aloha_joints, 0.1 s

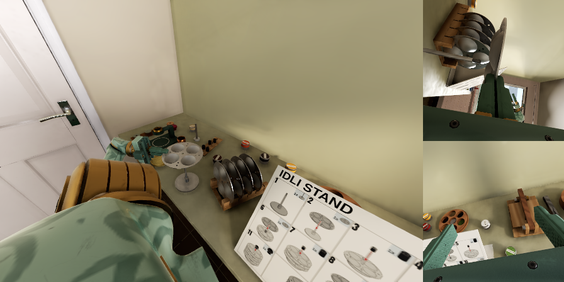R joints 29 110 20 135 -105 65 28, 440 -296 455, 85 19 -50, 22 -98 1, 110. L joints -24 31 75 81 -95 133 -40, 208 563 170, 76 -65 0, 0 -1 100, 1. Torso joints 283. Base. Head 59 34. Camera 134 76 537, 43 70 -56, 85 -52 0
[-0.426, 0.548, 1.304, 1.411, -1.664, 2.323, -0.707, 0.01, 0.513, 1.918, 0.340, 2.356, -1.831, 1.129, 0.493, 1.00, 0.283, 0.000, 0.000, 0.000, 1.022, 0.599]

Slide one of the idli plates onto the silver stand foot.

[-0.427, 0.545, 1.289, 1.399, -1.664, 2.323, -0.727, 0.00, 0.515, 1.917, 0.340, 2.356, -1.831, 1.129, 0.494, 1.00, 0.283, 0.000, 0.000, 0.000, 1.021, 0.598]
